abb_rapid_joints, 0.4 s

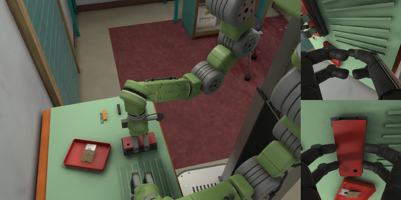R joints -22 -27 58 81 120 147 51, 397 -69 870, 1 0 -100, -4 100 0, 43, tips 19 -31 131, 18 28 130, -18 28 130, -18 -30 130. L joints 18 -23 41 96 96 -140 -43, 430 141 911, 20 -61 -77, 16 79 -59, 0, tips 0 0 147, 18 -11 108, -18 -11 109, -18 11 109. Torso joints 726. Base. Camera 434 463 1664, -11 -67 -73, -98 18 -2
T_ROB_R: MoveAbsJ [-22.4,-26.5,58.2,81.0,120.2,147.1,50.6], vmax, fine, tool0;
T_ROB_R: g_MoveTo 43.1;
T_ROB_R: Set_thumb [18.7,-31.3,130.8];
T_ROB_R: Set_index [18.4,27.9,130.1];
T_ROB_R: Set_middle [-18.4,27.8,130.4];
T_ROB_R: Set_ring [-18.4,-30.4,130.4];
T_ROB_L: MoveAbsJ [17.7,-22.7,41.2,96.3,96.3,-139.7,-43.0], vmax, fine, tool0;
T_ROB_L: g_MoveTo 0.0;
T_ROB_L: Set_thumb [0.0,0.1,147.0];
T_ROB_L: Set_index [18.4,-11.2,108.0];
T_ROB_L: Set_middle [-18.4,-11.3,108.6];
T_ROB_L: Set_ring [-18.4,11.2,108.5];
Set_torso [726.1];
Set_base [0.0,0.0,0.0];

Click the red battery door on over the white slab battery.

T_ROB_R: MoveAbsJ [-22.2,-25.6,56.0,81.4,121.7,145.4,51.8], vmax, fine, tool0;
T_ROB_R: g_MoveTo 28.6;
T_ROB_R: Set_thumb [18.7,-28.1,129.7];
T_ROB_R: Set_index [18.4,22.5,128.4];
T_ROB_R: Set_middle [-18.4,22.5,128.4];
T_ROB_R: Set_ring [-18.4,-25.9,128.8];
T_ROB_L: MoveAbsJ [17.7,-22.5,41.2,96.1,96.2,-139.7,-42.9], vmax, fine, tool0;
T_ROB_L: g_MoveTo 0.5;
T_ROB_L: Set_thumb [0.6,0.5,146.6];
T_ROB_L: Set_index [18.4,-11.1,107.9];
T_ROB_L: Set_middle [-18.4,-11.4,108.5];
T_ROB_L: Set_ring [-18.4,11.3,108.5];
Set_base [0.1,-0.2,0.0];
